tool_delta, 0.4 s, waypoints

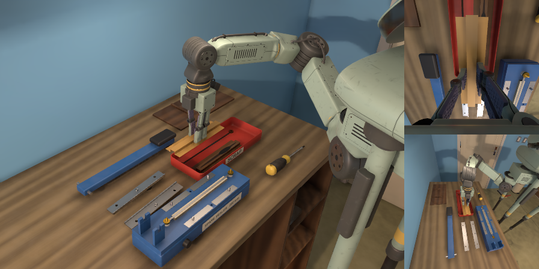R 10 673 970, 0 100 1, 76 1 -66, 19. Base. Camera 793, 2 57 82, 100 -4 0

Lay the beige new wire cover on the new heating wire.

R397603499499499500498 B500500500
